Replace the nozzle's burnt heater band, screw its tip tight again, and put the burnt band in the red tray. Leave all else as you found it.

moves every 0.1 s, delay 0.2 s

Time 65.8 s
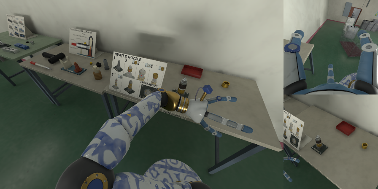C546 R577587303593506464464534413142t500418647i571541647m429541647e477567257

hold
R500497500
R500491500e500491500
R500484500e500483501
R500478500e500479500
R500474500e501478499
R501476500e501478499
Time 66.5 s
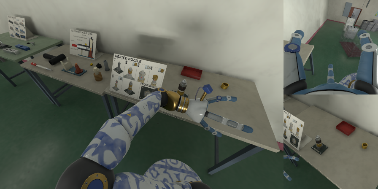C546 R577587303593506464464534413142t500418647i571541647m429541647e477567257

R501480500e500480500
R500480500e500480500
R500480500e500480500
R500483500e499481501
R500489500e498485502
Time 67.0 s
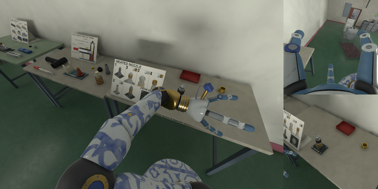C546 R577585303593506464464534413142t500418647i571541647m429541647e478568257

hold
hold
hold
hold
hold
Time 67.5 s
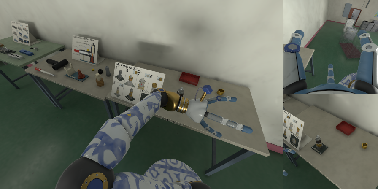C546 R577587303593506464464534413142t500418647i571541647m429541647e477567258

B501499500
B506497500
B513493500
B520489500
B527486500
B533483500
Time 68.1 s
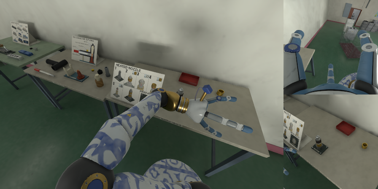C546 R577587303593506464464534413142t500418647i571541647m429541647e478567258

B538480499
B541478499
B543477500
B545476500
B545476500
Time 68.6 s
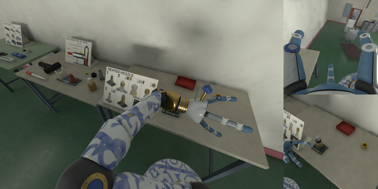C546 R577587303593506464464534413142t500418647i571541647m429541647e477567257

B543477500
B540479499
B536481499
B530484500
B524488500
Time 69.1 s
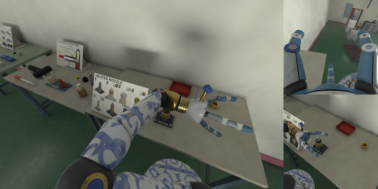C546 R577587303593506464464534413142t500418647i571541647m429541647e477567257

B517491500
B510495500
hold
hold
hold
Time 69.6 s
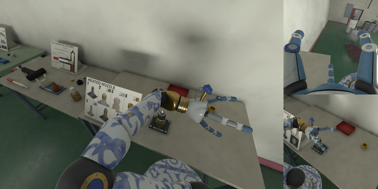C546 R577587303593506464464534413142t500418647i571541647m429541647e477567257

hold
hold
hold
R500499500t500505500i496498500m504498500
R500498500t500510500i491495500m509495500
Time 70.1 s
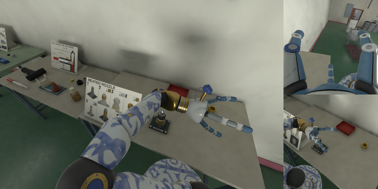C546 R577587303593506464464534413142t500418647i571541647m429541647e477567257

Rt500511500i490494500m510494500
Rt500510500i491495500m509495500
Rt500507500i491495500m509495500
Rt500506500i491495500m509495500
Rt500505500i491495500m509495500
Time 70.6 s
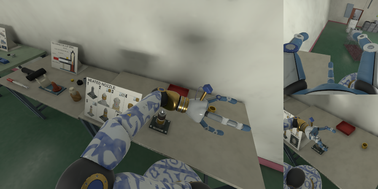C546 R577587303593506464464534413123t500430647i560535647m440535647e477567257

Rt500506500i491495500m509495500
Rt500507500i491495500m509495500
Rt500508500i491494500m509494500
Rt500508500i490494500m510494500
Rt500508500i496498500m504498500
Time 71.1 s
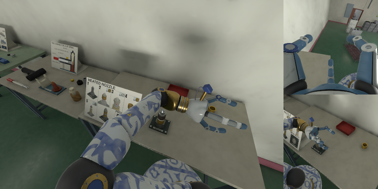C546 R577587303593506464464534413096t500440647i547527647m453527647e477567257

R501499501501500500500t500508500i495498500m505498500
R501499502503499499500t500508500e502498499
R501498503506499498500t500502499i495497499m505497499e503495498
R501497504509498498500t500513498i482489495m518489495e505494497
R501497507511498497500t500504500i500499500m500499500e506492496
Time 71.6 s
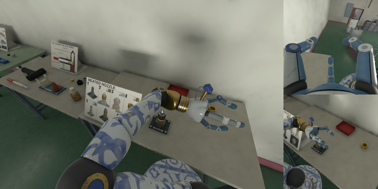C546 R577586304593507465465536413074t500453647i538522647m462522647e478566257

R502496508514497496500i504502501m496502501e507491497
R502495509516497496500e509489495
R502494510519497496500e511488495
R502494512522496496500e512487494
R503494514524496496500e514485494
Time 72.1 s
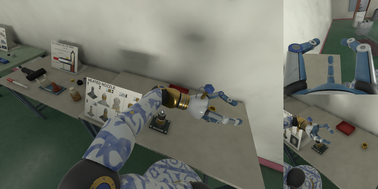C546 R578585308595508471472557423065t500459647i535520647m465520647e481562255

R503493515526495496500e516485494
R503493517528495496500e517484494
R503493518531496497500e520483496
R503493519533496499500e522483496
R503493520535496500500e523484495
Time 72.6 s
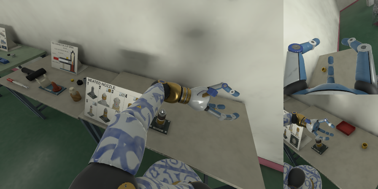C546 R579581316598512484482589457067t500459647i536521647m464521647e490554252

R503494521538497501500e524484496
R503495521540497503500e526484497
R503496521541498505500e528485497
R503498520543500509500e529486498
R502501519545503512500e529487498
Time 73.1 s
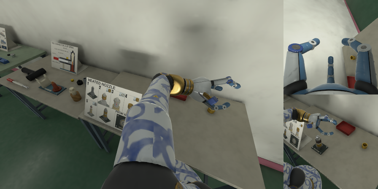C546 R580578328598518502482595524067t500459647i536521647m464521647e503544250

R501504516546506516500e530488498
R500508513546510520500e530490498
R498513511546515524500e529491500
R496518510545519527500e529493501
R492522509543523530500e528494502
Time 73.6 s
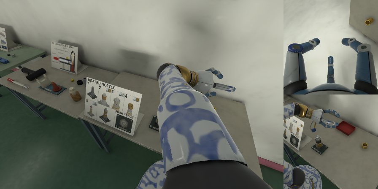C546 R581580338592536516470536588067t500459647i536521647m464521647e520537250

R489525508540527532500e526495505
R486526508536531532500e524496508
R483526509532534531500e522497511
R480526510528536530500e520499514
R478525510524538528500e517500516
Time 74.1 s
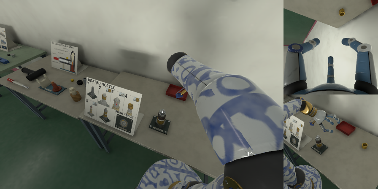C546 R575593343570569519521455586067t500459647i536521647m464521647e535534252

R477524510519539526500
R477523510516539525500
R477521510513539522500
R476519509510538520500e505502518
R476518509508537518500
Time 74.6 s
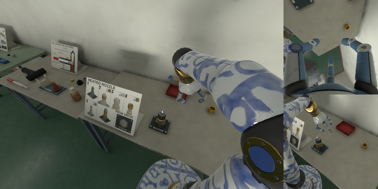C546 R562608348540591513589458520067t500459647i536521647m464521647e544534261

R476517508506536515500
R478515508504534513500e499504516
R479513508502531512500e497504515
R480511507501529510500e497504514
R483510506500527508500e496503512
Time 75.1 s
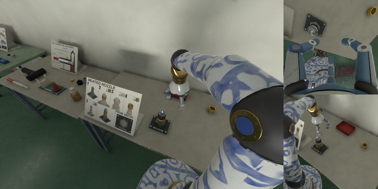C546 R548618353517598506586488451067t500459647i536521647m464521647e545536271

R485509505500523507500e495503510
R486508504500520505500
R489506503500518504500
R491505503499515504500
R493504503499511503500
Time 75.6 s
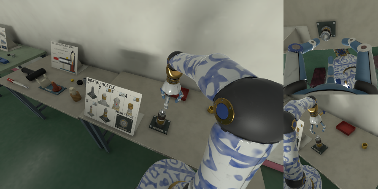C546 R538624356504600501553499415067t500459647i536521647m464521647e543538278

R495502502500507502500
R497501501500504501500
hold
hold
hold
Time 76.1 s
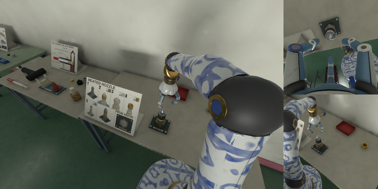C546 R534625357500600500536500407067t500459647i536521647m464521647e543538281

hold
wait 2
R499514499500502500500
R498528499500504500500e494503508
R499536500500503500500
R499538500500502500500t500503500i497499500m503498500
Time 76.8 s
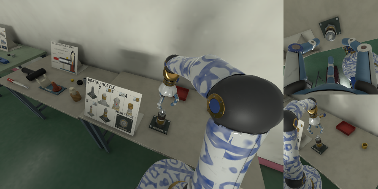C546 R534630357500600500534500406067t500459647i536521647m464521647e542539281

R500535500t500505499i494497499m506497499
R500530500t500514497i483490495m517490495
R500523499501500500500t500504500i497498500m503498500
R500516500t500503501i498498501m502499501
R500508500t500502501i504502502m500500502
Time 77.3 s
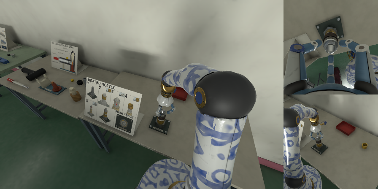C546 R533649357500600499531499405046t500468645i526515644m474515645e540542289

R500502500
Rt500505500m504498500
Rt500499500m504498500
Rt500499500m504498500
Rt500509497i489494497m510494496
Rt500523491i474485488m525486486
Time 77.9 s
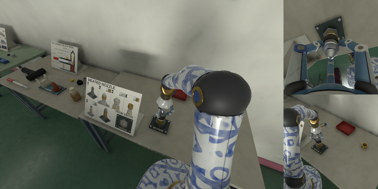C546 R533652357500600500531500405046t500469647i529516646m475514646e540543291

Rt500534483i463479476m537479473
Rt500534482i463478474m538478471
Ri464478475m537479472
R501499499500498500500t500532483
R501499500500490500500
R501499500500478500500
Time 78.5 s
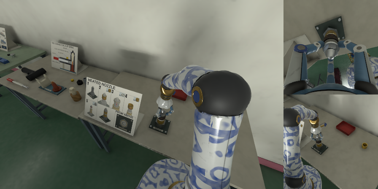C546 R533652357500600500531500405039t500472646i525515645m478513646e540543291

R501499500500463500500
R501499500500452500500i468473475m540484472
R500498499500447500500i472469476m543489472
R500498499500445500500i474467476m544491472
R500498500500445500500
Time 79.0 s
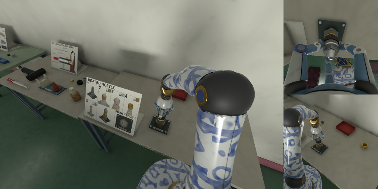C546 R533652357500600500575500434039t500473645i518522645m474505645e542543291

R500499501501446500500i470468475m541488473
R500499502501446500500e512501501
R499498503500446500500
R498499503500446500500i465471474m537485474
R497499503500446500500
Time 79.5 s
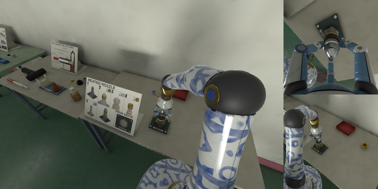C546 R534652357500600500598500522038t500473645i526517646m480511645e547543292

R496499502500446500500
R496499502500446500500
R495499501500445500500
R495499500500445500500e514503503
R495499499500446500500
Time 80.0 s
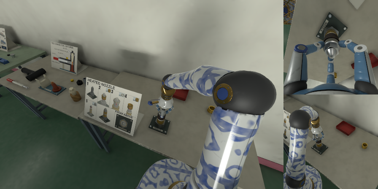C546 R534652357500600500520500598038t500473645i526517646m480512645e552544292

R495499498500446500500t500530484i465470473m537486474
R495499497500446500500
R495499496500446500500
R496499496500446499500
R497499495500446499500
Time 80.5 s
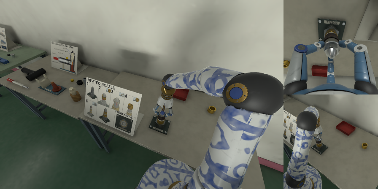C546 R534652358500600500425500566038t500473645i526517646m480512645e560546293

R498499494500446500500m538487474e518507503
R499499494500446500500e520509503
R499499494500446499500e519509503
R500499494500446499500e518510503
R502499495500447500500
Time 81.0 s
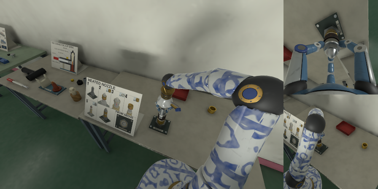C546 R533652358500600500405500469038t500473645i526516646m480512645e569550295

R503499495500446500500
R503499496500446500500
R504499497500447500500m537488475
R504499498500447500500
R504499499501449500500
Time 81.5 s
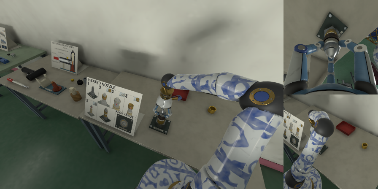C546 R533652357500600500479500402038t500473645i527516646m481512645e579557299

R504499500501459500500
R504499501500471500500e513512503
R504499501500485500500
hold
hold
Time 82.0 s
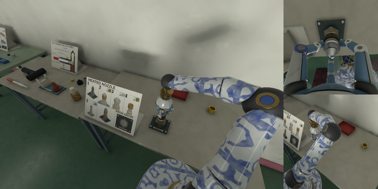C546 R533652357500600500559500420038t500473645i528516646m481513645e587564302

Rt500523489i471477481m527487483
Rt500508497i489491496m511497496
R504499503500502501500t500499500i500500501m500501500
R504499503500504501500t500499500i501500500m500501500
R503500502500511500500t500499500i502500500m500501499
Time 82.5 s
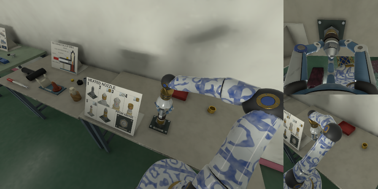C546 R533652357500600500562500422040t500472646i528516646m480513646e588564302

R502500501499521500500t500499500i503501500m502501499
R501500500499536500500t500495500i505503500m498503499
R500500500500549500500t500492500i505503500m492504499
R499500500500554500500i503502500m489504499
R500500500500554500500m492502500
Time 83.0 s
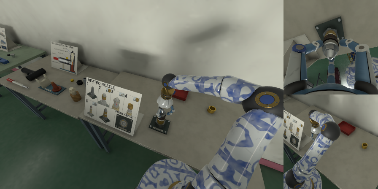C546 R534652357500600500523500403051t500467646i531518646m475517646e585562300

R500499500500554500500t500499501m497500501
R500499500499554500500e484488495
R500499500499554500500
R500500500500553500500m501500500
R500500500500553500500
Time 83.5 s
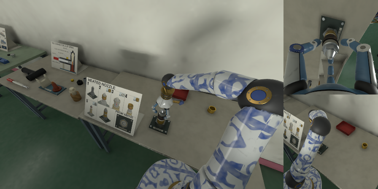C546 R534652357500600500427500431061t500462647i533519646m466519647e574553297

R500499500500554501500
R500499500500554501500
R500500500500553500500
R500500500499553500500
R500499500499554500500e489496498
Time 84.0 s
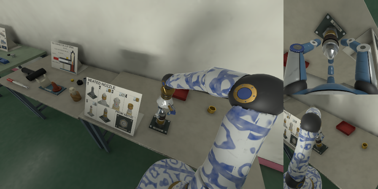C546 R533652357500600500404500528061t500462647i533519646m467519646e564547294

R500499500500554500500
R500500500500553500500
R500500499500553500500
R500500500500553500500
R500500500500554501500
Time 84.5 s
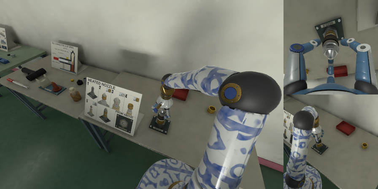C546 R533652357500600500476500597061t500462647i533519646m467519646e557545293

R500500500500554501500
R500499500500553500500
R500499500500553500500
R500500500500554500500
R500500500500554500500e494500499
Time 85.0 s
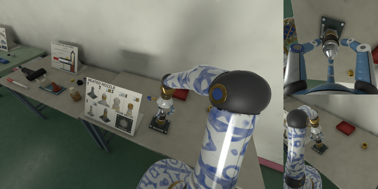C546 R533652357500600500572500570061t500462647i533519646m467519646e550544292

R500500500500553500500
R501500499500553500500
R500499500500554500500
R500499500500554500500
R500500500500554500500
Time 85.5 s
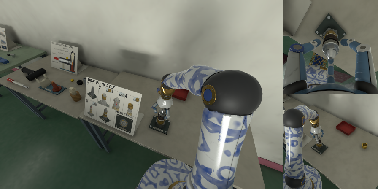C546 R533652357500600500596500473061t500462647i533519646m467519646e545543291

R500500500500551500500t500504499i498499500m502499500
R500500500500541500500t500506499i496498500m504497500
R500500500500528500500t500505500
R500500500500514500500t500504500i496498500m504497500
R500499500500504500500t500504500i497498500m504498500
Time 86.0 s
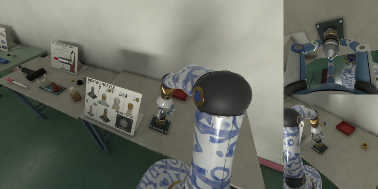C546 R534652357500600500538500408054t500466646i531518646m469518646e540543291

Rt500505500i497498500m504498500
Rt500504500i497498500m504498500
Rt500499500i497498500m504498500
R500500499500498500500t500499500i496498500m504498500
R500500499500490500500t500513496i486492495m514492494
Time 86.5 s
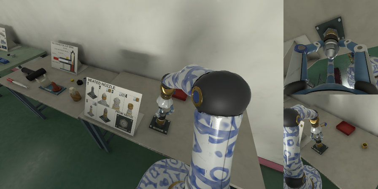C546 R533651357500600500531500405044t500471647i527516646m474515647e540543291

R500500500500478500500t500526489i471483484m529484483
R500500500500463500500t500534481i462477472m538479471
R500500500500452500500t500533482
R500499500500447500500
R500499500500446500500t500531483e512500501
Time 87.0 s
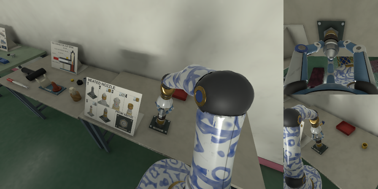C546 R533652357500600500561500421039t500473646i524515646m477513646e541543291

R500499500501446500500
R500499500501446500500
R500499500500446500500
R500499500500446500500
R500499501500446500500
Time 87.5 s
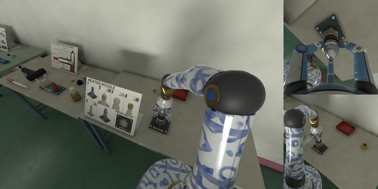C546 R533652357500600500597500522039t500474646i524516646m477513646e546543291

R499499500500446500500
R499499500500446500500i464476473m538480472
R499499500500447500500
R499499500501446500500e514502502
R499499500501446500500
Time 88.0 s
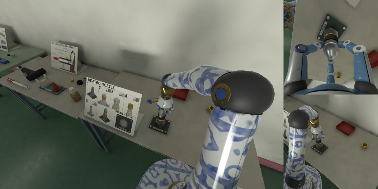C546 R534652357500600500530500595039t500474646i524516646m477513646e551544292

R499499500500447500500
R498499500500446500500
R498499500500446500500
R499499499500446500500
R499499499500446500500i464476473m539481472
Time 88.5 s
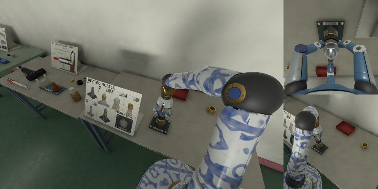C546 R534652357500600500433500574038t500473646i524515646m477513646e558546293

R499499499501446500500e517507503
R499499499501446500500
R499499498500447500500
R499499498500446500500
R499499498500446500500
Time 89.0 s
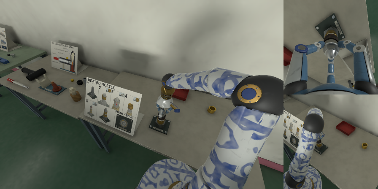C546 R534652358500600500402500479038t500473646i524515646m477514646e567549295

R500499498500447500500e520513505
R500499498500446500500
R500499498500446500500
R500499498500446500500
R501499499500446500500
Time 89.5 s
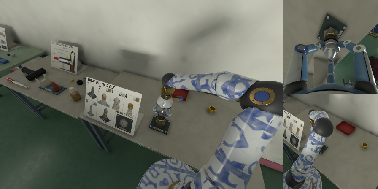C546 R533651358500600500469500405038t500473646i524515646m477514646e577555297

R501499499500448500500
R501499499500459500500
R501499499500472500500e512511504
R501499499500485500500
hold
